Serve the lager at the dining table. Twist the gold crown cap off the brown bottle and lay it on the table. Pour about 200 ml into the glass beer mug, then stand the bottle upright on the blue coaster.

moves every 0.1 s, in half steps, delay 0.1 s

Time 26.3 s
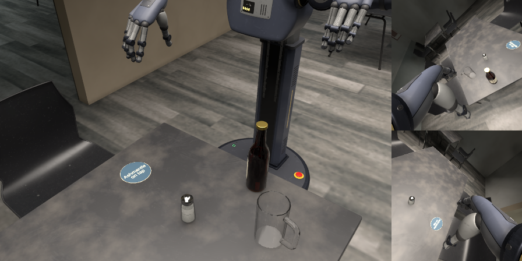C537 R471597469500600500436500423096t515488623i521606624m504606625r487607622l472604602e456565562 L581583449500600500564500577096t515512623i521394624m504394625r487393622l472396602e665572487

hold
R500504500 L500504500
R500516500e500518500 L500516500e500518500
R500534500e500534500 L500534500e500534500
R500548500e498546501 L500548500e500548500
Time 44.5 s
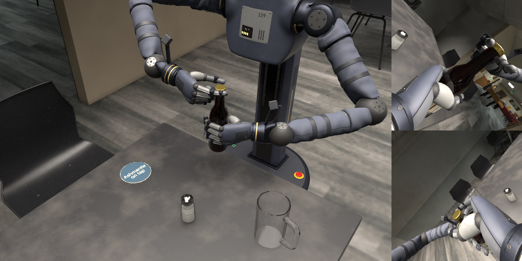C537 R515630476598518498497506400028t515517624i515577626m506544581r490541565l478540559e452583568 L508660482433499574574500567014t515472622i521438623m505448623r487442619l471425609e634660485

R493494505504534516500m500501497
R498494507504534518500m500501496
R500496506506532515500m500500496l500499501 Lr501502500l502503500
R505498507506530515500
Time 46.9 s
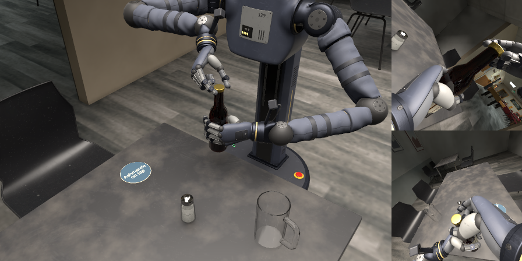C537 R515629474554558439424504435019t515523625i515569626m506544574r490541566l478539560e446607570 L508660482433500574574500567015t515473622i521438623m504447624r488443619l472425609e634659485

Rt500504500i500497499
Rt500505500
Rt500505500
Rt500501499i501496499
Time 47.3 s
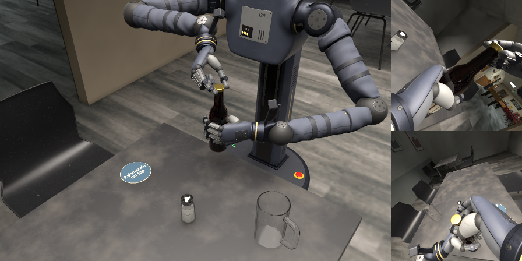C537 R514629474554558439424504435014t515527625i515568626m506544575r490541566l478539560e446607570 L508660482433500574574500567015t515473622i521438623m504447624r488443619l472425609e635659485

Rt500504498i501490498m500500498r500500499l501501499
Rt501508498i502486497m500500497r500500497l501500497
Rt500509498m500500497
R500500500499492498500i501489497m500500497r500500497l501500497
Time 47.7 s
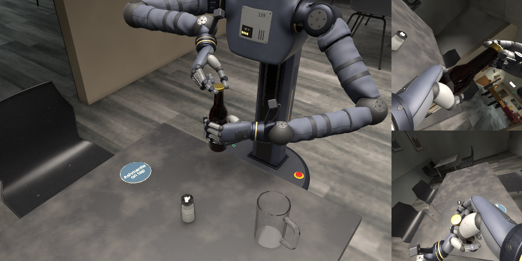C537 R514629474554558439424504435013t515527624i515566625m506544572r490541564l479539558e446607570 L508660482433500574574500567015t515473622i521438623m504447624r488443619l472425609e634659485

R500500500499476498500t501509498m500500497r500500497l501500497
R497498499499464498500m500500497
R496498500501460497500m500500497r500500497l500500498
R497498499501460497500m500500497r500500497l500500498
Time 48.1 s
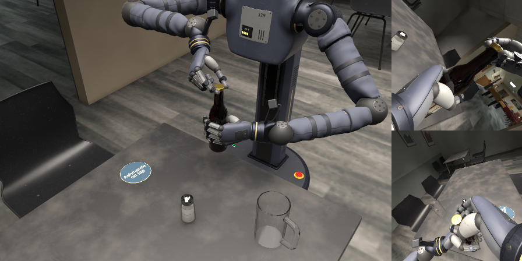C537 R515629473565557450437505423011t516528624i515565625m506544569r490540561l480539555e444607574 L508660482433500574574500567015t515473622i521438623m504447624r488443619l472425609e635659485

R497498499499460498500
R497498499499460498500t499508498m500500497r500501497l500501498
R495498498499462498500
R494496496499464498500t499507498m500500497
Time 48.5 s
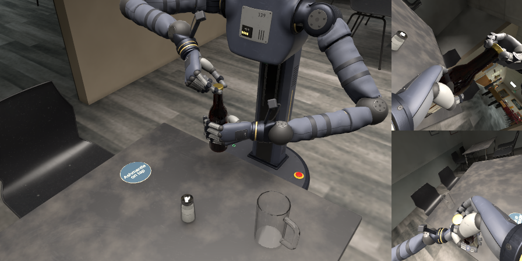C537 R515629474577557471462506408009t517530624i515563625m506544565r490541558l479540552e443602578 L508660482433501574574500567015t515472622i521438623m504447624r488443619l472425609e635659485

R496496495499462498500
R499498496499460496500m500501498r499501499l500501499 Lt503468488m500503498r500501500
R499498496499460496500t499507499i501494499
R497498497499460498500r499501499
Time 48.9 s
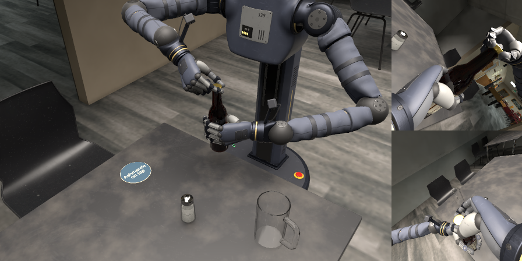C537 R515629473584555496491506401006t516531623i516560624m506545562r490542556l478541551e445611573 L508660482433501574574499567014t516472622i521437623m504448623r488444619l473426609e635659484

R499498496499458498500t499507498r500501499l500501500
R499494498499466496500t499507498i501494499
R497486499499482498500t499507498
R496476500i501494499
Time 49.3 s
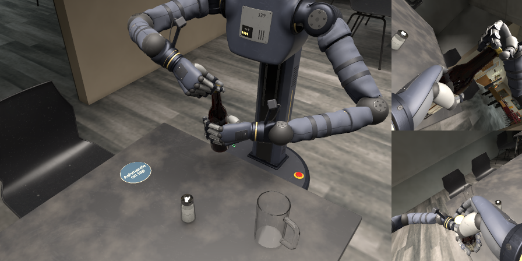C537 R515629473583553514513506401003t516533623i516558624m506545562r490543556l478542551e449617567 L508660482433500574574498567014t516472622i521436623m504448623r488444619l473426609e635659484

R494460500t499507498
R493460498t500506499i501494498 Lt500469488i499512497m500501500l501502500
Rt500502500i500497499
Rt500502500i500497499
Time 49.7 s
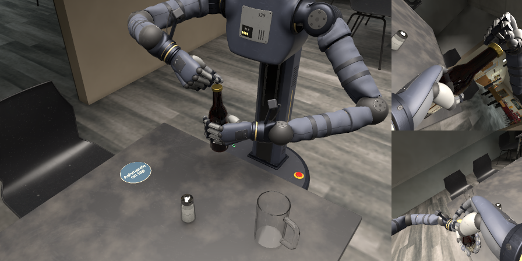C537 R514622473583554515514506401000t515539622i517553623m506545562r490543556l478542551e450614566 L508660482433500574574499567014t515472622i520437623m504448623r488444619l473426609e635659484

Rt500498502i499503502m500499512r500497510l501497509
R501498502
Rt500499502i500501502
Rt500502501i500498501m500500503l500500502
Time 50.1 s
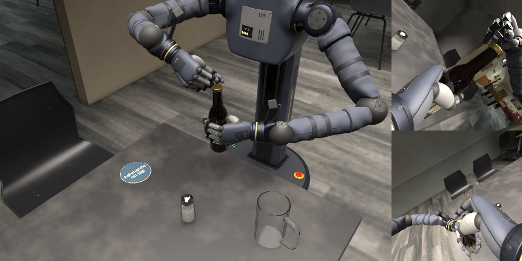C537 R514622473583554515514506401000t515538624i516555625m506544574r490540565l479539559e450614565 L508660482433500574574500567014t515472622i520437623m504447623r488444619l473426609e634659485

Rt500504500i500496500
R500498504501502497500t500494500i499506500
R500494511509508490500t500484500i499517500
R498488518517516483500t500476500i499525500
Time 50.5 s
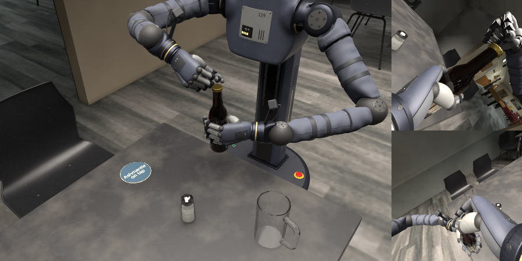C537 R514621474585551514512508401003t515533624i516559626m506544574r490540566l478539560e449614567 L508660482433500574574500567014t515472622i520437623m504447623r488444619l473426609e634659485

R499486520520520480500t500478500i499523500
R498486518521520477500
R499488515522520474500
R501490515522520474500 L500498500499498498500
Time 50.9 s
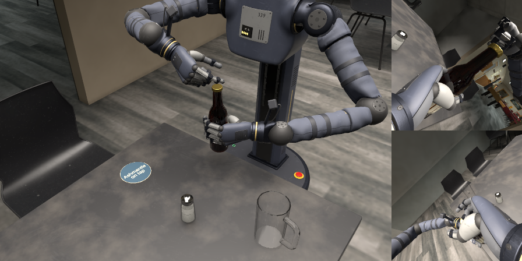C537 R514618477593536509501520402035t515513625i515581626m506544574r490540566l478539560e446614571 L508660482433500574574500567014t515472622i520437623m504447623r488444619l473426609e634659485

R501490515523520476500 L497498499497490499500
R499488513523518476500 L496498500498480501500m501503499l500502500
R499488513521518475500 L495498498498472501500
R500490513520518473500 L495498498498470501500
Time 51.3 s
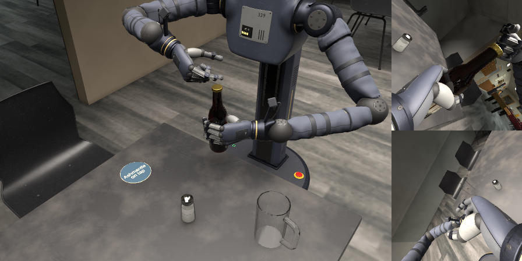C537 R514616479598518500493537407036t515512624i515582626m506544574r490540566l478539560e443613577 L507660481426500567567500574014t515472622i520437623m504448623r488444619l472426609e636660486

R498492511522518473500e488492526 L494498496496466500500
R497492510522516474500 L494498496497464499500
R497492510522516474500 L494498496498464501500m500502500l500503500
R498494511522516473500 L496500495498464501500
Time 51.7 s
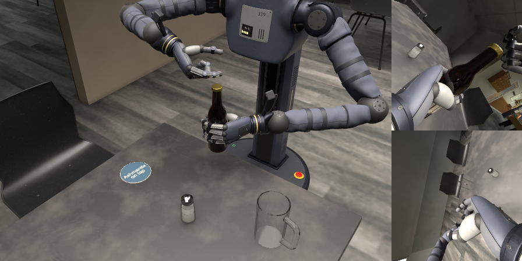C537 R514613481599500488490553416036t515512624i515582626m506544574r490540566l478539560e441612582 L505660479411500546546501589014t515472622i520437623m505447623r488444619l472426609e637661489

R497494510522516473500 L495500493496462500500
R497494508522516473500 L495498493496462500500
R497494508521516471500 L498498494497464499500m500504498e478536521
R497496510521514471500 L498498494497464499500
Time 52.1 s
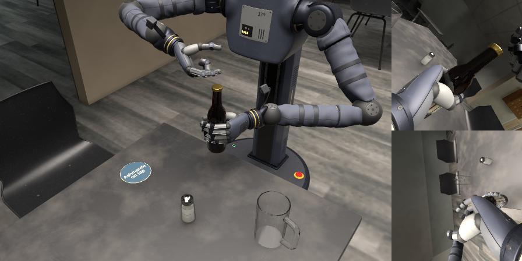C537 R513611482595482474493568427036t515512624i515582626m506544574r490540566l478539560e439611586 L504661477402500521521504598015t515472622i520437623m505447624r488444619l472426609e635665492

R497498508521514471500e494488517 L500500494497466499500
R497498508519514471500 L500498494497468499500
R497498508519514471500 L500498494499470498500
R498500507521512471500 L499498496499474498500
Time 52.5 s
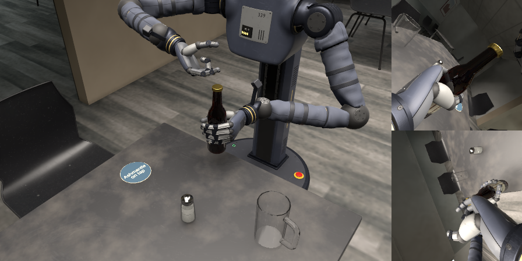C537 R511610483585466459503580440036t515512624i515582626m506544574r490540566l478539560e437609591 L503661474400501494494505600014t515472622i520437623m505448623r488444619l472426609e627675500

R498500505521512471500 L499498496497478499500
R498502505519512471500 L501498497497480499500
R498502505518512470500 L501498497499482498500
R498504507520512469500 L502498499500486500500
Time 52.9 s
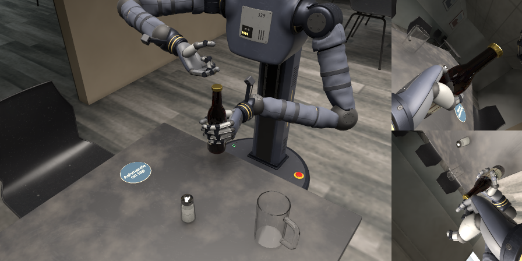C537 R510610483571455446517586451036t515512624i515582626m506544574r490540566l478539560e437608593 L504661473402501479479506597014t515472622i520437623m505448623r488444619l472426609e622679505

R498504505520510469500
R498504505518510470500
R500506504518510468500 L500498500501500497500
R500508504518510468500 L500498500m500502499
